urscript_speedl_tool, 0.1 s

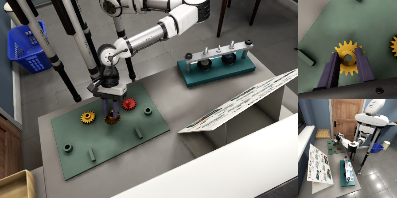R -209 677 441, -12 87 -47, -96 1 27, 26. Camera 1580, -8 80 59, 100 10 0

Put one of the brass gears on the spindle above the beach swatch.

speedl(in_tool([-0.087, -0.185, -0.134, 0.40, -0.01, -0.73]), a=5)
rq_move(254)
